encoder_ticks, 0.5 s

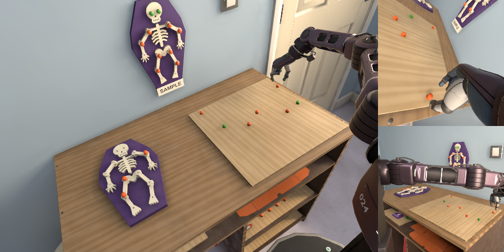R joints 94 115 -106 51 133 -65 -75, 145 -689 53, 0 0 -100, 100 -2 0, 22, tips 13 16 104, 13 63 105, 5 37 62, -8 34 55, -17 32 50. Torso joints 605. Base. Camera 384 197 640, 17 -70 -69, -99 -10 -13
3120,3362,837,2634,3558,1308,1199,22,13,16,104,13,63,105,5,37,62,-8,34,55,-17,32,50,605,0,0,2048

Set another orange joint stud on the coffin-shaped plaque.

3194,3350,738,2600,3576,1332,1158,11,13,21,104,13,53,105,5,37,61,-8,34,55,-18,33,50,605,0,0,2048
